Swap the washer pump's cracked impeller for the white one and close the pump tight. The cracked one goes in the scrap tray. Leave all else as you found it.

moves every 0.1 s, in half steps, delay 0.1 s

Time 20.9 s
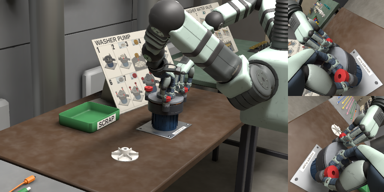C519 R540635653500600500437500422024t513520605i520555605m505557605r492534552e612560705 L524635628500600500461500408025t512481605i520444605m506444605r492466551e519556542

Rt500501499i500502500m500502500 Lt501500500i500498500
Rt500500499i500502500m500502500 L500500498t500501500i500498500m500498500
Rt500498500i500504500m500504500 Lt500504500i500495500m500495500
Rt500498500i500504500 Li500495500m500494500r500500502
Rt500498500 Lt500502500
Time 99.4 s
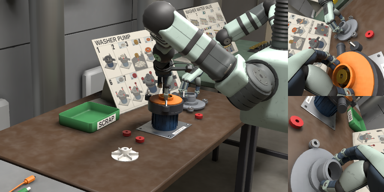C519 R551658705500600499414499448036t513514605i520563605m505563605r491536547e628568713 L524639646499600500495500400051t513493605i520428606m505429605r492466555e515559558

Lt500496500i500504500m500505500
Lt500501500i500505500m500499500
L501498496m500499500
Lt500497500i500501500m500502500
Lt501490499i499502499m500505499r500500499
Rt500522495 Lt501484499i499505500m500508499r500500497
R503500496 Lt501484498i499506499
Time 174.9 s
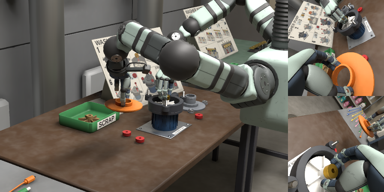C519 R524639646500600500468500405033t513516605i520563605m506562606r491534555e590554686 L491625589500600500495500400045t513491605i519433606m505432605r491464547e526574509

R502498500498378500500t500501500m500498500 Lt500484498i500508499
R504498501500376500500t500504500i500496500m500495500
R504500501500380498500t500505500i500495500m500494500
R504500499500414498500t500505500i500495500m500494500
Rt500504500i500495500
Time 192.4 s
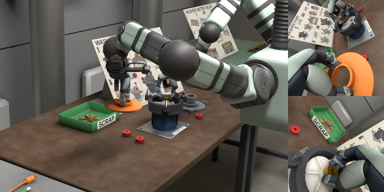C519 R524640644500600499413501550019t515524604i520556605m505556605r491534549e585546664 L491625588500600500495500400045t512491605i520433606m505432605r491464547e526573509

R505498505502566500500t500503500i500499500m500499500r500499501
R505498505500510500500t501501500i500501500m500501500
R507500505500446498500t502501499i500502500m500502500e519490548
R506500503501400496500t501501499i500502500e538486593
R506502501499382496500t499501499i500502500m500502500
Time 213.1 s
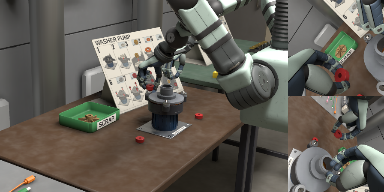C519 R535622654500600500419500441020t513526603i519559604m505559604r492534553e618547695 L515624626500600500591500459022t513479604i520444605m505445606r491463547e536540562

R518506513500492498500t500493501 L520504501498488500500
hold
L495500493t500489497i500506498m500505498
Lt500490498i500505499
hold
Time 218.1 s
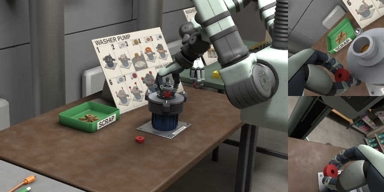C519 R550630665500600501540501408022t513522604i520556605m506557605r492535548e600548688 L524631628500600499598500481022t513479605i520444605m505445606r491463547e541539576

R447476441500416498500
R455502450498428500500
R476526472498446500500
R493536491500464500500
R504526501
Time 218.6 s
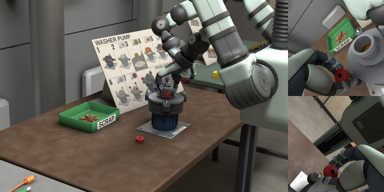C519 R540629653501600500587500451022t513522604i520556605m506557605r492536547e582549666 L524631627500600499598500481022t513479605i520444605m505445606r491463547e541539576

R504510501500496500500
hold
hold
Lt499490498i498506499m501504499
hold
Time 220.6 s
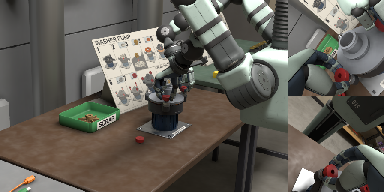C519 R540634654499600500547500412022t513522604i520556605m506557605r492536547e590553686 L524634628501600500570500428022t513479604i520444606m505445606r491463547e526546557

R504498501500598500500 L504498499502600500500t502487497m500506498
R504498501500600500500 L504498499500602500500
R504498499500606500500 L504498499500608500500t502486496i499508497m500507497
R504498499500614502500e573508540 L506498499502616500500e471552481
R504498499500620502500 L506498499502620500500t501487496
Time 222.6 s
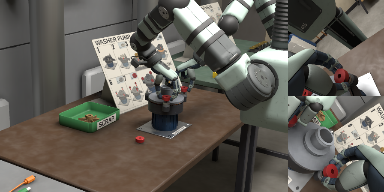C519 R540634654500600500404500528026t514520605i520559606m505559605r492536547e603542681 L524634627500600500400500502027t512481604i520442605m505441606r491463547e522553571

R504498499498400500500i499505500m500506500r500499504 L504498501500400500500i500495500m500493499r500501504
R502500500500400500500t499496500m500505500 L502498500500400500500t500503500
R502500500500396500500i500501500m500501500r500500505 L502498498500396500500m500498500r500501504e487522403
R500498498500386500500m500499500r500499505 L503498496500388500500r500501504
R500496498500380500500 L502498498500382500500r500501504
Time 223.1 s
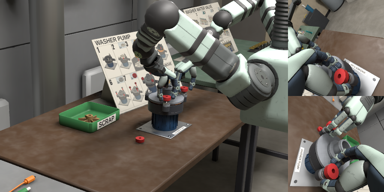C519 R540634654500600500420500439036t513516605i520564606m505564605r492535552e614559705 L524634627500600499441499420036t513485604i520437605m505436605r491465551e517558545

R500498500500378500500r500499503 L502498498500378500500
R502500500500384500500 L502498500500384500500r500501502
R502500500500388500500 L502498500500390502500e530460529
R502500500500396500500t500502500i500497500m500498500 L502498502500396502500t500498500i500502500m500502500
R502500500500402498500t500505500i500494500m500495500 L502498502500402500500t500495500i500505500m500505500
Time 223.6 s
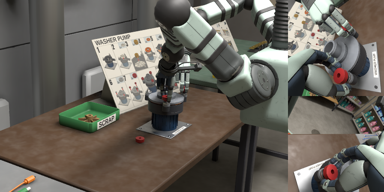C519 R540634654499600500503500400035t513515605i520563606m505563605r492534555e602559701 L524634627500600499529499404036t513485604i520437605m505436605r491466555e523552542

R502498498500404498500i500494500 L502498500500404500500
R502498498500428500500t499505500i500494500m500495500 L502498500500426502500t500496500i500505500m500505500
R502498498500466500500t499504500i500499500m501500500 Lt500496500i501500500m500505500
R502500498500516500500t500505500m500501500 L502500498500514500500i500499500m501500500
R502500498500562500500t500502499i499496499m500498499 L502500498500560498500t500496500i500499500m500499500
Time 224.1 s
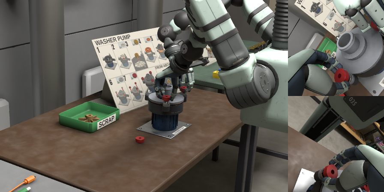C519 R540634654499600500553500415025t513521605i520558606m505559605r492534555e588555685 L524634628499600499574500433026t513479604i520441605m505441606r491466555e536540561

R504500499500590500500t501506499i499493499m500495499r500500499e565532589 L502500498502588498500t500497499i499504499m500503498e416566393
R504498499500598500500t502510497i499491498m500493498r500500497 L502498498502600498500t500493498i499506499m500506498r500500498
R502498498500600500500i499493498 L500498498502602500500t500488496i499508498m500508497
R502498500500606502500t503512497i499493498 L500498498502608500500t500488497m500508498r500500497
R504498501500614502500t502513496r500500498e567512535 L500498498502614500500
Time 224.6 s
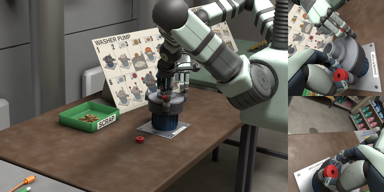C519 R540634654500600500469500405022t512522604i520556605m505558605r492534552e607561704 L524634627500600499496499400022t514477604i520443605m505442605r491466553e520556540

R504498501500620500500t502514496i499492498m500494498r500500498 L500498500502620498500r500500498
R502498500500620500500r500500498 L500498500500620498500r500500498
R502498498502616502500m499493498r500500498e497460469 L500498500502616500500t499488497r500500498
R502498500502606502500 L502498500502608500500
R502498500502602500500r500501498 L502498500500604500500r500499498
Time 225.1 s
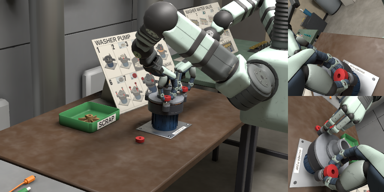C519 R540634654500600500402500479022t512523604i521556606m505558605r492534549e612554700 L524634627500600500412500453022t514477604i520444605m505443605r491466550e516557555

R502498500502600500500 L502498500500600500500
R502498500502600502500 L502498500500600500500
R502498500500606502500 L502500502500606500500t498488497r500499498
R502498500500612502500t501511497i498493498m500494498r500501499e431480363 L504500503500610500500t498492498i500504500m500505499
R502498498502582502500t501505499i499497499m500498499 L504498503500578500500t499496499i500502500m500502499r500500499
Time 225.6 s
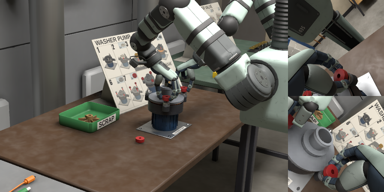C519 R540634653500600500425500567022t513522604i521556606m505558605r492535548e595540666 L524634627500600500410500544022t514477604i520444605m505443605r491465547e531551585

R502498498500532502500t500501500i500501500m500501500r500500501 Lt501500500i500499500m500499500r500501501
R504498501498468500500t500499500r500499501 L504500501500470502500t500500499
R504500501498418498500i500501500m500501500 L504500499500418502500t500501500i500499500m500499500e436512421
R504500501500396498500t500499500i500501500m500501500 L502498498500394500500i500499500m500499500
R504500501500396500500t500498500i500502500m500503500 L502498498500394500500t500502500i500497500m500497500
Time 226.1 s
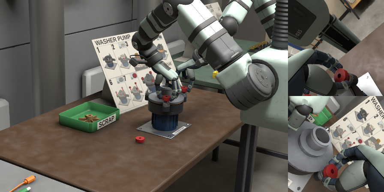C519 R540634653501600500408501540026t514520604i521558606m505559605r492535548e600541677 L524634628500600500401500513026t514480604i520442605m505441605r491466548e525552575

R504498501498400500500t499495500i500506500m500505500r500500501 L502498498500400500500t500503500i499495500m500496500
R504498499498400500500i499506499m500503500r500499504e559580623 L504498499500402500500t500504500i500497500
R502498498500400502500t499497500r500499505 L504498499500404500500r500500503
R500498498500394500500i499501500r500499505 L502498498500396500500t499502500i500499500r500501505
R500498500500386500500i500499500 L502498498500386500500
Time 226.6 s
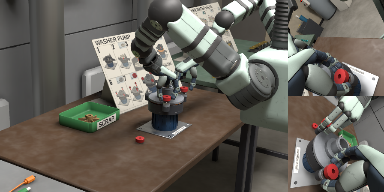C519 R540634654500600500413500451035t513516604i520565605m505563605r492534553e614558704 L524634628499600500429499429034t514484604i520438605m505437606r491466551e519555549

R500498500500380500500m501500500r500500502 L500498498500380500500r500500504e512500435
R502500500500376500500i500499500 L502498498500378500500
R502500500500380500500 L500498500500382500500r500500502
R502500500498386500500 L500498500500388500500
R502500498498394498500 L502500500500394500500e550442577
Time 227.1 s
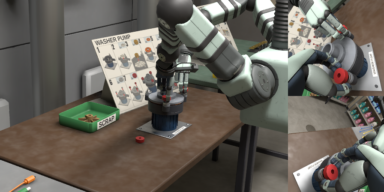C519 R540634654499600500501500400035t512515604i520563605m506563605r492534555e601560700 L524634627500600499527499404035t513484604i520437605m505437606r491466555e527547545

R502498498500398500500 L504500501500396502500e549452599
R502498498500402500500t500501500i500499500m500499500 L502498502500400502500t499499500i500501500m500502500e549466613
R500500498500398500500t500505500i500495500m500495500 L502498502500396500500t499496500i500504500m500505500e547482623
R501500496500392500500 L502498502500390500500m500506500
R500498498502422500500i500495500m500495500 L502500500500420500500t500496500i500505500m500506500
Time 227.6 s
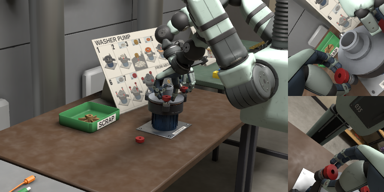C519 R540635654499600499581500442028t513519604i520560605m506559605r492534555e582552672 L524634628500600500594499465029t512482604i520440605m505441606r491466555e540539573

R502498498502466500500t500504500i500495500m500495500 L504498501500464502500t500496500i500505500m500506500
Rt500499500i500495500m500497500 L504500499500492500500t500496500m500501499
Rt500502499i500499499m500499499 Lt500499500i500499500
R502500500500504500500t501508498i499497499m499497498r500500499 L502500498500504500500t501496499i500503499m500505498
R502500500500538500500t501514497i499495499m499495498r500500497 L502500498500538500500t501491498i499505499m499508498r500500498e464508462
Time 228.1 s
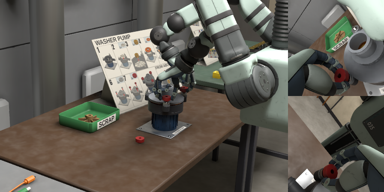C519 R540634654499600500589501454024t513520604i520557605m505557605r492534555e580551667 L524634628500600500598500480025t512479604i520442605m506441605r491466555e544539578

R504500501500582500500t501514497i499494499m500494498 L504500499500582498500t501489497i499507498m499509497
R504500501500604500500i499493498m500493498e557524623 L504500499502606498500i499507498r500500497
R504500499500604500500t502513497r500500498 L504498499502604498500t500488497i499508498m500508497
R504498499500600500500r500500498 L505498497502600500500t500489497i500506499r500500498
R504498499500600500500r500500498 L505498497502602500500r500500498
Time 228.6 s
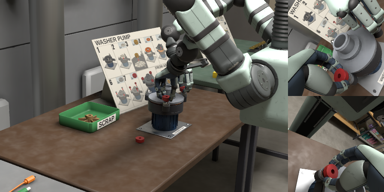C519 R540634654500600500525500403022t512521604i520556605m505557605r492534551e595556693 L524634628500600500551499414022t513478604i520443605m505443605r491466552e524549550

R504498499500600500500t502510498i499495499m500495499r500500498 L504498499502602500500t499488497r500500498
R504498499500610502500t503511497m500494498r500500498 L502498498502610500500i499506498r500500498
R504500499500616502500t503513497i499494499m500493498r500501498e569510537 L502498498502618500500t499490498i499505499m501507498r500499498
R504500499500620500500t503514497 L502498498502622500500t500489497m501508498r500499498
R504500499500622500500r500501499 L502498498502622500500t500488497i499505499
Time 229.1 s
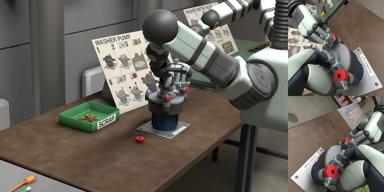C519 R540634654500600500432500427022t512522604i520556605m505557605r492535548e613559705 L524634627500600500454500411022t513478604i520444605m505443605r491466549e515562541

R504500499502616500500r500501499 L502498498502616500500r500499498e492494586
R504500499502608500500i499493498 L502500498500608500500
R502500500502604500500e450434409 L502500498500604500500
R502500500502600500500 L502500498500600500500
R502502500504600501500e427450375 L502500500500600500500
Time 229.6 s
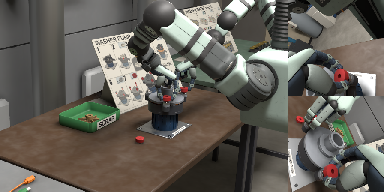C519 R540634654500600499401501516022t513522604i520557605m506557605r492536547e606544686 L524634627500600500401500489022t513478604i520444605m506443606r491465547e518556566

R502500498504608501500t502508498i499495499m500494498r500501499e421474372 L502500500502608500500t499489497m500507498r500499500
R500500498502612502500t501507498i499496499m500496498 L502500502502612500500t499491498i499504499m500506498
R500500498502576502500t500503500i500498500m500498500r499500500 L502498500500574500500t500496499i500502499m500502499
R502500498500526502500t500501500i500501500m500501500r500499501 L502498500500526500500t500501500i500499500m500500499r500501500
R502500500498464500500t501500500 L502500500500464500500m500499500r500501500e471504469
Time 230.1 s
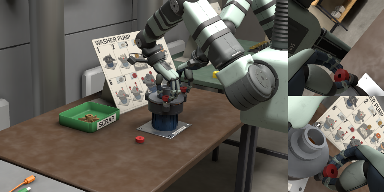C519 R540635653500600500436500577024t512521605i521557606m506558606r491536547e593540662 L524634628501600500417500556024t514479604i520443605m506443606r491464547e534550589

R504500501498414498500i500501500m500501500 L502500498500414502500t499501500i500499500m500499500
R504500501500396500500t500499500i500501500m500501500 L502500498500394500500i500499500m500499500
R502500498498398500500t499497500i500503500m500503500e562552644 L502498498500396500500t500503500i500497500m500498500
R504500499498400500500t499495500i500505500m500506500r500500502 L504496499498400500500t500505500i500495500m500495500r500501502
R504498501500402500500r500499504 L505496497498402500500t500505500r500501504
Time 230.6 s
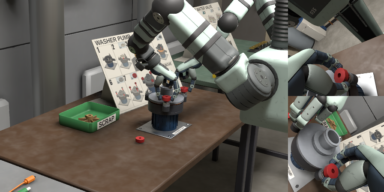C519 R540635654501600499400501503030t513518605i521561606m506561606r492535548e607549693 L524634628500600500403500475030t513482604i520440605m506439606r491465547e519554563

R502498500500400500500i499502500m500502500r500499505 L504498499500402500500t500503500r500502505e481522404
R500498498500392500500r500499505 L502498498500394500500t500501500m500499499r500501505
R500498498500384500500r500499504 L500498498500384500500r500500505
R500498500500378500500 L500498498500380500500
R502498500498376500500 L502500498500378500500
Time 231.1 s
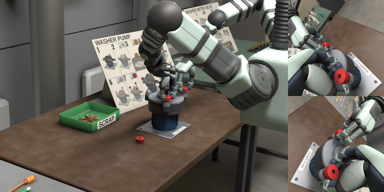C519 R540634654500600501443501418035t512516605i520564606m506564606r492534555e611561706 L524634627500600499468500405036t513485604i520437605m506436605r491466555e519556541

R502500500498384500500 L502500500500386500500e527464510
R502500500498392500500 L502498500500392500500e535452544
R502500500500398500500 L502498500500398500500m500501500
R502500498500400500500 L502498502498400502500
R502498498500400500500t500502500i500497500m500498500 L502498502498400502500t500499500i499502500e568450620
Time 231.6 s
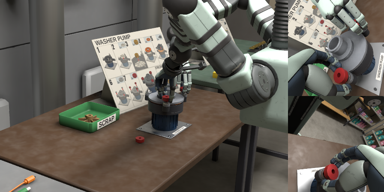C519 R540634654500600500529500404035t512516605i520564606m506564606r492533555e596558696 L524634627501600500553499415036t513485604i520437605m506437605r491466555e528546548

R502500498500396500500t500505500i500494500m500494500 L504500501500394500500t500495500i499505500m500504500e565472624
R501500496500394500500i500494500 L502500500500390500500
R501498496500424498500t500505500i500493500m500494500 L500498500500422502500t500495500i500505500m500504500
R502498498500472498500t500504500i500493500m500494500 Lt500496500i500505500m500504500
R502500500500530500500t500501499i500498499m500498499 L502500500502528500500t500496500i500503500m500504500
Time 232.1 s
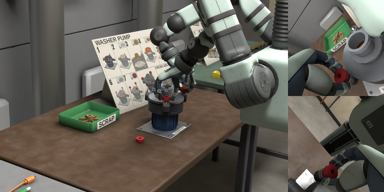C519 R540635653500600500589500454024t513520605i520557606m506557606r492533555e580551667 L524634628500600500598500480026t513480604i520442606m506441605r491466555e546537578

R502500500502580502500t500506498i500496498m500497498e537514595 L502500500502578498500t500496500i500500499m499500500
R504498503502602502500t501511497i499495498m499496497r500500498 L504500499500602498500t500497499i500503499m500501499
R502498500500602500500t503515497i499493498m499493497 L504500499502604500500t500492498i500506499m500503499r500500498e401552373
R504498501498602500500i499493498r500500497 L502498498502602500500t501487496i499509498m500507498
R504498499500602500500t504513497i499492498m500492498 L503498496502600500500i499509498r500500497
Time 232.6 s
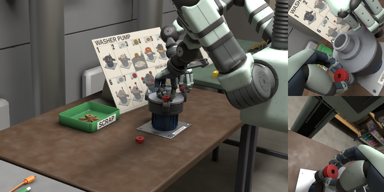C519 R540635654500600500528500404022t511522604i520556605m505557605r492533553e594556692 L524634628501600500553500415023t513478604i520443605m505442605r491466554e527546551

R504498499500602502500r500500498 L504498499502602500500t501492498i499506499m500504499
R504498499500608502500r500500498 L504498499502610500500r500500498
R506498499500616500500 L502498498502618500500r500500498
R506498499500620500500r500500498e554496517 L502498498502622502500t501491498m500505498r500500498e472528526
R504498499502622500500 L502498498502622502500t501489497i499507498r500500498
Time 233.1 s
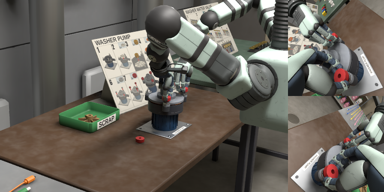C519 R540634654501600500433500426022t512522604i520556605m505557606r492533550e613558704 L524634627500600500456500410023t513478604i520443606m505442605r491466551e516560541

R504498499502616502500r500501498e501464468 L502500498502618500500t500488497i499508498m500506498r500499498
R504498499502608502500e474452445 L502500498500610500500t500487497r500499498
R504500499502604500500 L502498498500604500500r500499498
R504500499502600500500 L502498498500598500500t500489498i499507498m500505499r500499498
R504498499504600501500i498491498r500501499e433448376 L502500498502598500500t500488497i499508498
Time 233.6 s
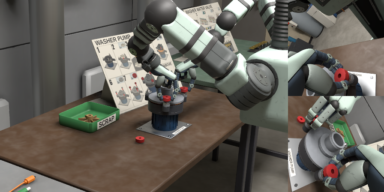C519 R540635654500600499401501515022t512522604i521556605m505557606r492534548e606544686 L524634628500600500401500487023t513478604i520443606m505442605r491465548e518556566

R502498498504606501500e423474376 L502500500502606500500t500489497i499507498r500499499
R502500498502612500500t502511497i498492498m500494497 L502500500500612500500t500493499i499505499m500503499
R502500498502582502500t501505499i500497499m500498499 L502500500500580500500t500497499i499502499m500501499
R502498498502534502500t500501500i501500500m500501500r500499501 L502498500500532500500t500501500i499500500m500499500r500501500
R502498498500470500500t500499500i501501500 L502500498500468502500i500499500
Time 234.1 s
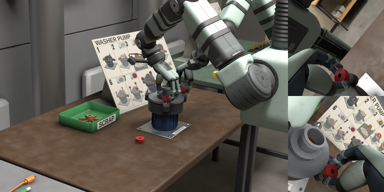C519 R540635653500600500436500577023t513521604i521557606m505557606r492535548e593540662 L524634628501600500418500557025t513479604i520442606m505442605r491464547e534550589

R502500500500418498500i500501500m500501500e541510598 L502500498500418502500t499501500m500499500e436512421
R504500501500394498500t500499500i500501500m500501500 L502500498500396500500t500501500i500499500m500499500
R504500499500396500500t500498500i500502500m500503500 L505498497498396498500t501502500i500498500m500497500
R504498499498400500500t500495500i499506500m500506500r500500501 L505496497498398500500t501505500i500495500m500495500r500500502
R504498499498400500500i499505500m500505500r500499504 L505498497500400500500t500504500m500497500r500501504
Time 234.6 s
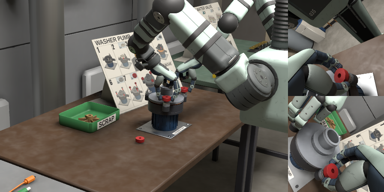C519 R540635654500600500401500514028t513519604i521560606m505560606r492534548e604544685 L524635628500600500401500486029t513481604i520440606m505439605r491465547e522553570

R502498500500400500500t500497500i499503500m500503500r500499505 L502498498500402500500r500501506
R500498500500394500500r500500505 L502498498500396500500r500501505
R500498498500386500500e500552540 L502498498500388500500r500500504
R502498498500378500500r500500502 L502498498500378500500r500500503e510500435
R502498500500378500500 L500498500500378500500
